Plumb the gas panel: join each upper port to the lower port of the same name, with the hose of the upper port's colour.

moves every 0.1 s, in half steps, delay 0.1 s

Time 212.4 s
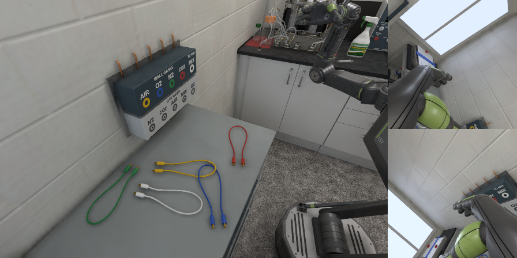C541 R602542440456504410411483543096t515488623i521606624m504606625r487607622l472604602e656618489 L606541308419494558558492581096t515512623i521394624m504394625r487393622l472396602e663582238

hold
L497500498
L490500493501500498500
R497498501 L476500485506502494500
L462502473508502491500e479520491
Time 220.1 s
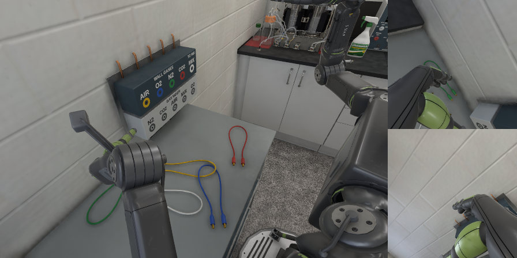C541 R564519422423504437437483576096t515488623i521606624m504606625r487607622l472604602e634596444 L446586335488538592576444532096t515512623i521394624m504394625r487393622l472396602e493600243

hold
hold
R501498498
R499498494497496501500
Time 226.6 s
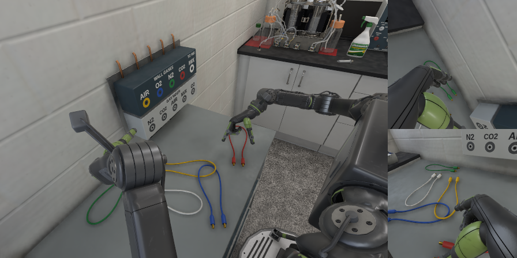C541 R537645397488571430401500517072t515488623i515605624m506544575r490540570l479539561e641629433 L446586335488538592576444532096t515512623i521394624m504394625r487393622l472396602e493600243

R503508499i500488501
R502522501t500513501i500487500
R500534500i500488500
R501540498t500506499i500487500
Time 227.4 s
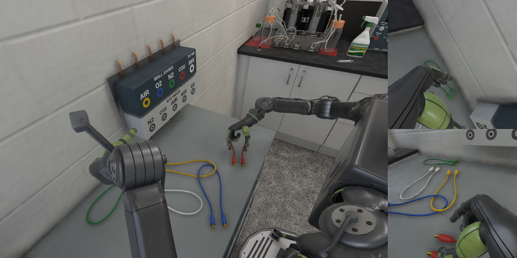C541 R537656397488571430401500517032t515512625i516574625m506544575r490540566l479539559e642633431 L446586335488538592576444532096t515512623i521394624m504394625r487393622l472396602e493600243

Rt500509500i500497500
Rt500500499i500497500
Rt501516496i502480494m500500498r500501498l500500499
Rt500504500i499499500m500499500r500501500l500500501
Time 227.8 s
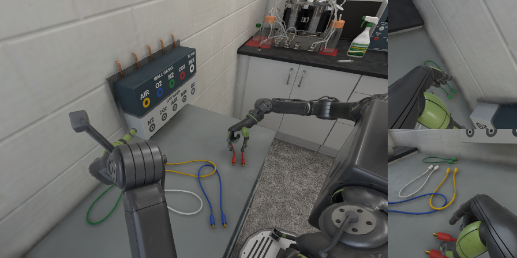C541 R537657397489571430401501517021t515520624i516568625m506544574r490540566l479539559e641633430 L446586335488538592576444532096t515512623i521394624m504394625r487393622l472396602e493600243

Rt501519496i502485495m500500499r500500499l500500499
R500506496t499496502i498510503m500500501r500500501l500500501
R495516490499498502500i499509502
R489530481t499491502
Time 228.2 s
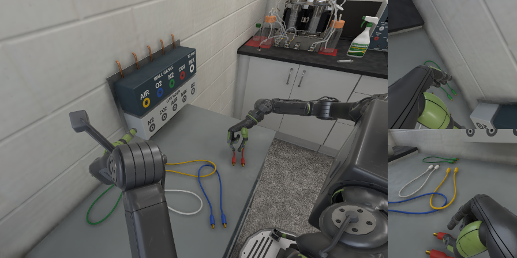C541 R536658396489571430401501516007t515531623i516561624m506544574r490540566l479539559e641634430 L446586335488538592576444532096t515512623i521394624m504394625r487393622l472396602e493600243

R485540479
R490538482502498501500
R498532489
R500522496
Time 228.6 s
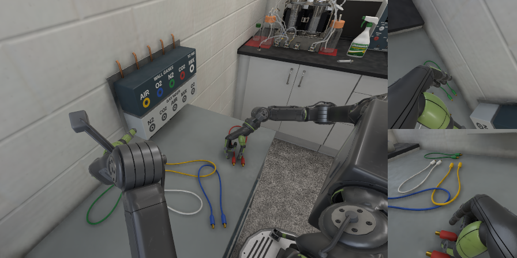C541 R534666392489571430401500515017t515525624i515569625m506544574r490540566l478539560e639638427 L446586335488538592576444532096t515512623i521394624m504394625r487393622l472396602e493600243

R501514498
R503508499
hold
hold
R506508499t498505500i499495500
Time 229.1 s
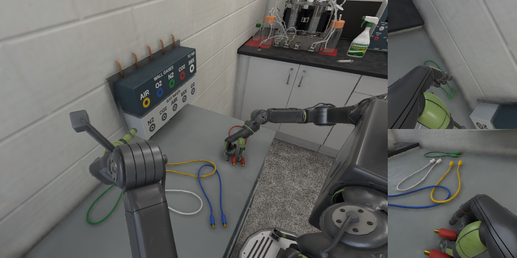C541 R533668392489571430401499515017t517524624i516569625m506544574r490540566l478539560e638639426 L446586335488538592577444532096t515512623i521394624m504394625r487393622l472396602e493600243

hold
R508510498i500495500
Rt498505500i500493500
R511510498499500497500i500493500
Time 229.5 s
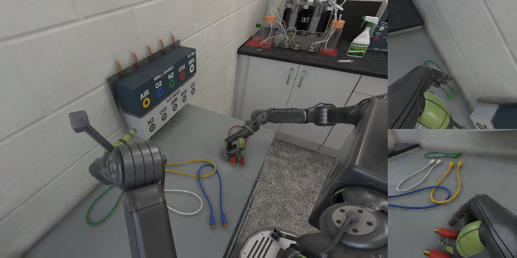C541 R533668392488571430401498515011t517529625i516566626m506544574r490540566l478539560e639639426 L446586335488538592576444532096t515512623i521394624m504394625r487393622l472396602e493600243

Rt498504500i500492499
Rt498505500i500490499
Rt498505500
Rt498502499i500496499
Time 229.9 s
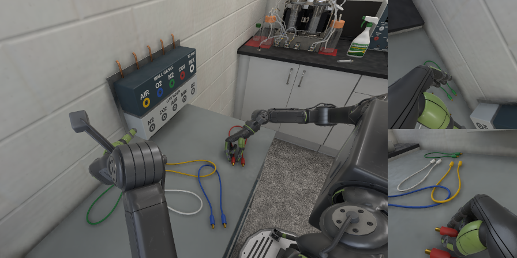C541 R534668392488570430401499515005t517532625i516560627m506544574r490540566l478539560e639639426 L446586335488538592576444532096t515512623i521394624m504394625r487393622l472396602e493600243

R508510498t499510497i502489496m500500499r500500498l501500499
R508506498t500518493i503481492m500500497r500500497l501500497
R508500498t501524491i504476490
R506496499i504477490m500500497r500500497l501500497
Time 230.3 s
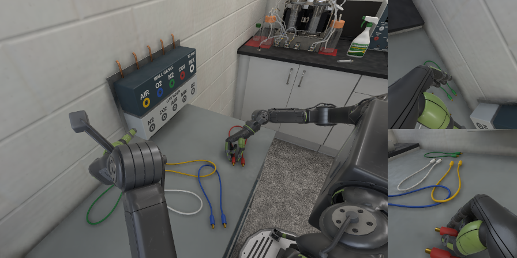C541 R534668392489570430401499515003t517533624i516558626m506544572r490540564l479540558e639639426 L446586335488538592576444532096t515512623i521394624m504394625r487393622l472396602e493600243

R504494500i504476490m500500497r500500497
Rt501520493i504480492m500500497r500500497l500500498
R503494499t500513496i502486495m500500497r500500497l500500498
Rt500511497i499488496m500500497l500500498
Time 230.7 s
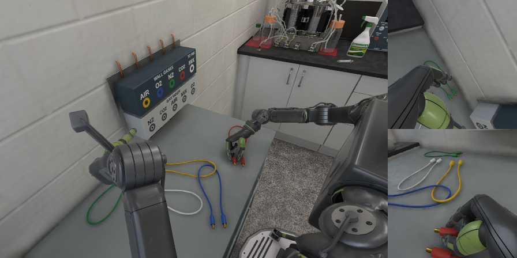C541 R535668392489571430401500515003t516533624i519558626m506544569r490540561l479540555e639639427 L446586335488538592576444532096t515512623i521394624m504394625r487393622l472396602e493600243

Rm500500497r500501497l500501498
Rm500500497l500501498
Rt501514496i503486495m500500497r500501498l500501498
R502492501t501515495i503484494r500501498
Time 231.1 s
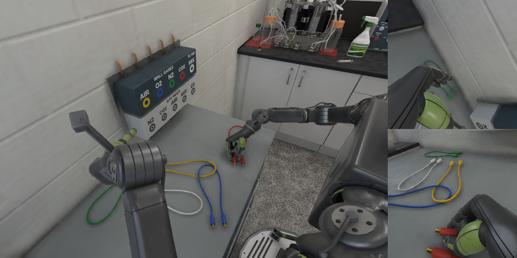C541 R535668392489571430401500515004t515533625i516558626m506544565r490541558l478541552e639639427 L446586335488538592576444532096t515512623i521394624m504394625r487393622l472396602e493600243

R503484499t501516495m500501498l500501499
R503472499r500501499
R502464501r499502499
R502468501501500503500e498484511
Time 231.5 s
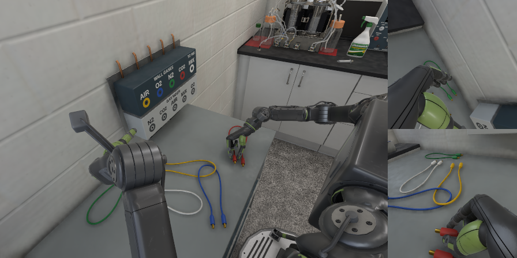C541 R535664392489571430401500515004t515533625i516558626m507545563r490542556l478542551e639638427 L446586335488538592576444532096t515512623i521394624m504394625r487393622l472396602e493600243

R502478501
R503488502
hold
R503498499
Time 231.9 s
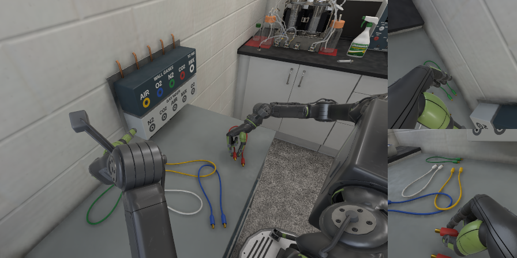C541 R535660392489571430401499515004t515533625i516558626m507545563r489543556l478542551e639635429 L446586335488538592576444532096t515512623i521394624m504394625r487393622l472396602e493600243

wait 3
R503488499
R502476501
R499464502501504498500
R493456503499510497500
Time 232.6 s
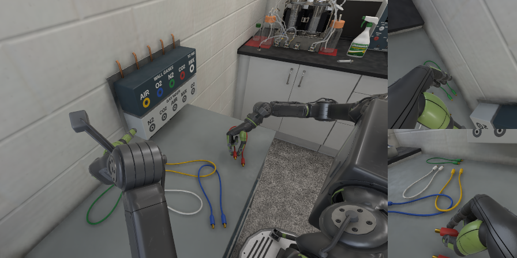C541 R534657392488571430401499515004t515533625i516558626m507545563r489543556l478542551e639634430 L446586335488538592576444532096t515512623i521394624m504394625r487393622l472396602e493600243

R487452506499518494500
R483456508498524492500t503516495
R478462508497530491500
R476468508497534491500
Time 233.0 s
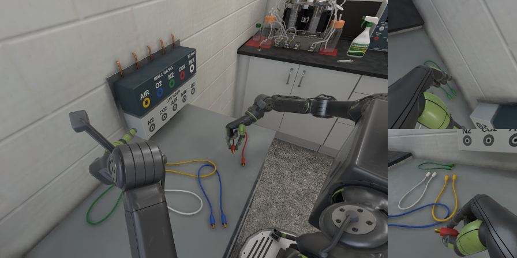C541 R531648394482571432405504530004t516533625i516558626m507545563r489543556l478542551e635631432 L446586335488538592576444532096t515512623i521394624m504394625r487393622l472396602e493600243

R475474510497536491500
R474474511495536490500
R474476511494536491500
R475476510494536491500
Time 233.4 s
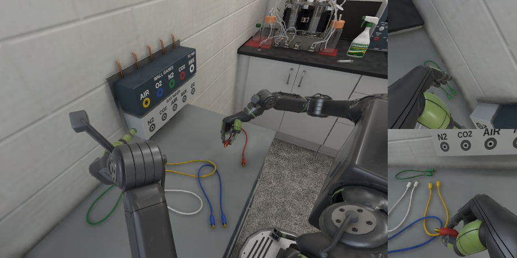C541 R525643396471571435414511551004t516533625i516558626m507545563r489543556l478542551e631631432 L446586335488538592576444532096t515512623i521394624m504394625r487393622l472396602e493600243

R475478510494534491500
R475478510492534490500
R475480510491536492500
R475482510493536493500
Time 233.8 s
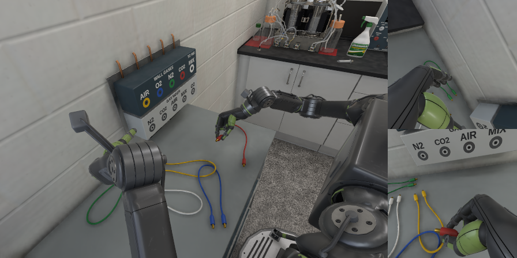C541 R517638399458570442434521572004t516533625i516558626m507545563r489543556l478542551e619631430 L446586335488538592576444532096t515512623i521394624m504394625r487393622l472396602e493600243

R473482509493536493500
R473482509490536493500
R475484510489536495500
R475484510491536496500
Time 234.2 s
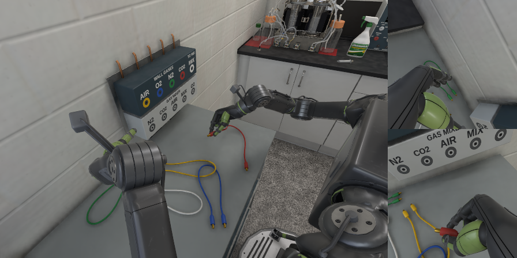C541 R511635401449569449454528584004t516533625i516558626m507545563r489543556l478542551e611631428 L446586335488538592576444532096t515512623i521394624m504394625r487393622l472396602e493600243

R473484509491536496500e449488486
R474486507489534495500
R475488510489536495500
R475488510489536498500
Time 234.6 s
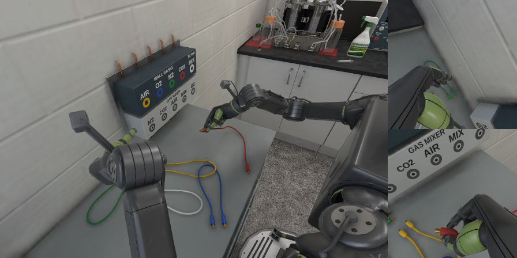C541 R504632403438567460482537591004t516533625i516558626m507545563r489543556l478542551e598629424 L446586335488538592576444532096t515512623i521394624m504394625r487393622l472396602e493600243

R473488509489536498500
R473490509488536500500
R474490507488534500500e461474487
R474492507488536500500e463468491
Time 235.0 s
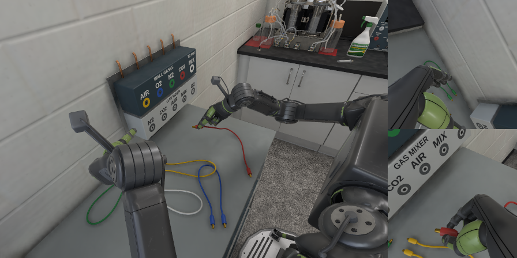C541 R497630406429565473507545589004t516533625i516558626m507545563r489543556l478542551e589626419 L446586335488538592576444532096t515512623i521394624m504394625r487393622l472396602e493600243

R475492510490536501500e461476482
R473494509489536502500e461486472
R473494509489536502500
R473494509491534503500
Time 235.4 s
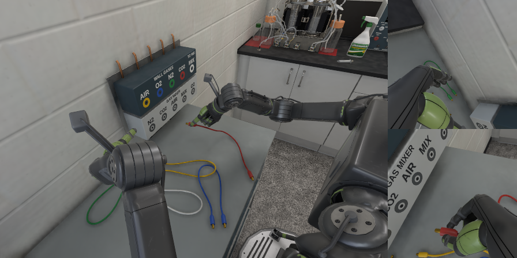C541 R491629408424563485527551582004t516533625i516558626m507545563r489543556l478542551e583623416 L446586335488538592576444532096t515512623i521394624m504394625r487393622l472396602e493600243

R472500510491532503500
R468504513492528505500
R464506519495520504500
R460506524496512502500e474468488
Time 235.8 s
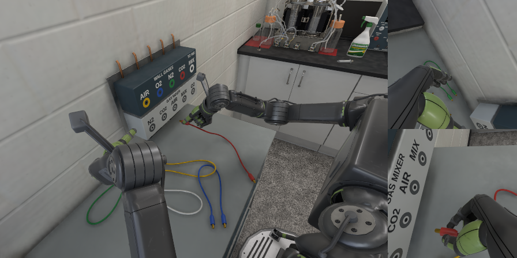C541 R484629411421561500544557570004t516533625i516558626m507545563r489543556l478542551e575620409 L446586335488538592576444532096t515512623i521394624m504394625r487393622l472396602e493600243

R460506524497506501500t502517494i502483493e479458499
R467504522t503521493i503480492e483460501
R479502515t503524491i504477490e488472500
R489500510t503526489i505474488e493480500
